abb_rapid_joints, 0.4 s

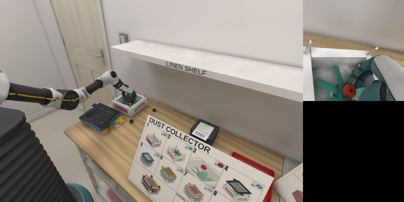R joints 45 8 44 -27 -70 63, 623 -401 62, -1 0 -100, 46 -89 -1, 23, tips 16 29 124, 24 68 125, 6 68 125, -10 40 61, -21 40 55. Torso joints 370. Base. Camera -219 -768 647, 81 20 -55, 23 -97 -1
MoveAbsJ [45.2,8.1,44.1,-26.8,-69.7,63.5], vmax, fine, tool0;
g_MoveTo 23.5;
Set_thumb [15.7,29.3,123.9];
Set_index [24.0,67.7,125.0];
Set_middle [5.8,67.8,125.1];
Set_ring [-9.5,40.3,61.0];
Set_little [-21.5,40.0,54.8];
Set_torso [370.3];
Set_base [0.0,0.0,0.0];

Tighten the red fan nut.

MoveAbsJ [37.1,15.6,61.0,3.8,-61.8,15.1], vmax, fine, tool0;
g_MoveTo 28.5;
Set_thumb [15.5,25.1,123.9];
Set_index [24.2,70.2,125.0];
Set_middle [5.8,68.8,125.1];
Set_ring [-9.5,40.3,63.1];
Set_little [-21.5,39.9,56.9];
Set_base [0.1,0.1,0.0];
